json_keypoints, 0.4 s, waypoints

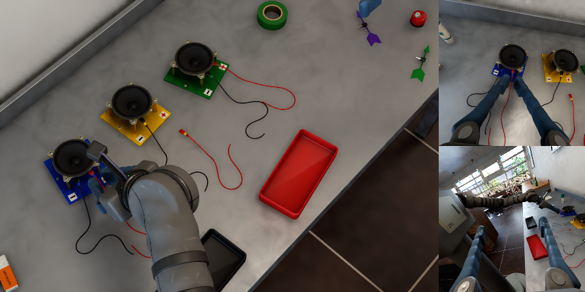R 388 -250 1095, 9 99 -8, 97 -10 -23, 124. L 729 125 850, 63 -18 -76, -28 -96 0, 11. Camera 335 503 1950, 20 -43 -88, -88 -48 3
{"right": {"points": [377.4, -369.2, 1104.5, 318.0, -242.6, 1111.2, 457.4, -257.4, 1078.0]}, "left": {"points": [654.0, 147.0, 940.7, 724.9, 110.2, 849.8, 733.7, 140.2, 849.9]}}

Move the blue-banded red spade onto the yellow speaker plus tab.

{"left": {"points": [668.7, 141.9, 923.7, 739.8, 105.0, 832.9, 748.5, 135.0, 832.9]}}
